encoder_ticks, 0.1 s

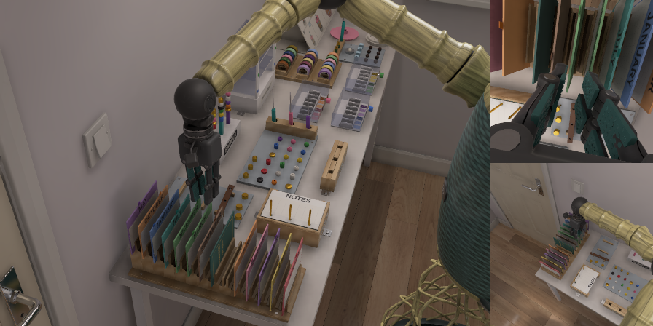R joints 115 14 68 89 -57 -72 -12, 732 132 203, -9 12 -99, 97 -22 -12, 22. Torso joints 560. Base. Camera 425 1062 1091, 17 -75 -64, -97 -23 1
3355,2210,2823,3064,1399,1229,1913,22,560,0,0,2048

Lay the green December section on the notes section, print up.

3364,2171,2811,3034,1368,1210,1876,22,560,0,0,2048
